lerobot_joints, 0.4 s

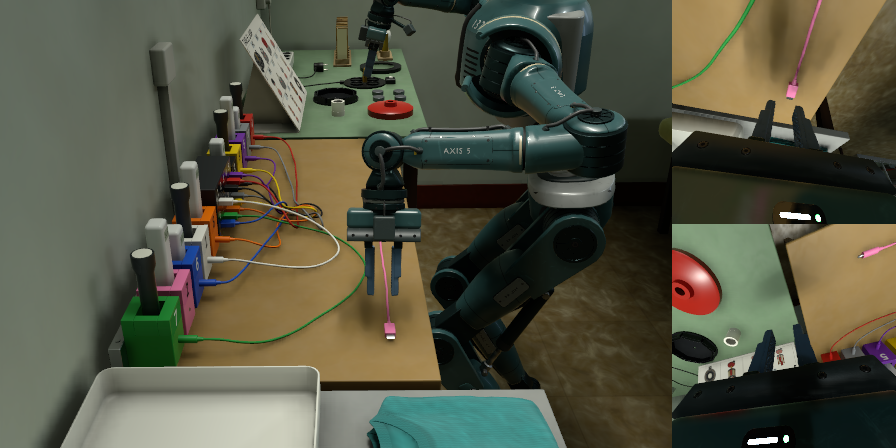R joints 86 74 -75 116 87 -90 33, 433 -330 181, 22 3 -98, -15 99 0, 26. L joints 102 119 -108 116 62 -89 101, 204 607 76, -6 33 -94, -98 -21 -1, 26. Torso joints 315. Base. Camera 24 1534 638, 24 -87 -43, -97 -25 -2
{"right_j1.pos": 86.1, "right_j2.pos": 73.6, "right_j3.pos": -75.3, "right_j4.pos": 115.8, "right_j5.pos": 86.7, "right_j6.pos": -89.8, "right_j7.pos": 33.2, "right_grip.pos": 24, "left_j1.pos": 102.0, "left_j2.pos": 119.4, "left_j3.pos": -108.0, "left_j4.pos": 116.4, "left_j5.pos": 61.9, "left_j6.pos": -89.0, "left_j7.pos": 101.2, "left_grip.pos": 23, "t1.pos": 315.1, "forward.pos": 0.0, "left.pos": 0.0, "turn_left.pos": 0.0}

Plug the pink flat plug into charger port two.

{"right_j1.pos": 86.1, "right_j2.pos": 73.5, "right_j3.pos": -75.3, "right_j4.pos": 115.8, "right_j5.pos": 86.7, "right_j6.pos": -89.8, "right_j7.pos": 33.2, "right_grip.pos": 24, "left_j1.pos": 101.3, "left_j2.pos": 120.5, "left_j3.pos": -108.7, "left_j4.pos": 116.0, "left_j5.pos": 61.4, "left_j6.pos": -88.6, "left_j7.pos": 103.1, "left_grip.pos": 23, "t1.pos": 315.0, "forward.pos": 0.0, "left.pos": 0.0, "turn_left.pos": 0.0}
